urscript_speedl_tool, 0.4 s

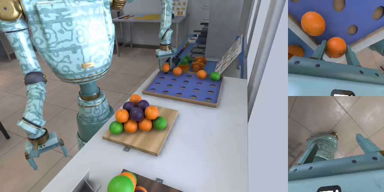R -436 618 516, 0 100 0, -87 0 -50, 110. L 107 475 1093, 0 100 0, -96 0 -29, 53. Base. Camera 1385, -3 53 85, 100 6 0

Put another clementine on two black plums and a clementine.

speedl(in_tool([0.000, 0.000, 0.000, 0.00, 0.00, 0.00]), a=5) # right
rq_move(0) # right
speedl(in_tool([0.150, 0.119, -0.108, 0.00, 0.00, -0.03]), a=5) # left
rq_move(138) # left
set_base([0.000, 0.000, 0.000])
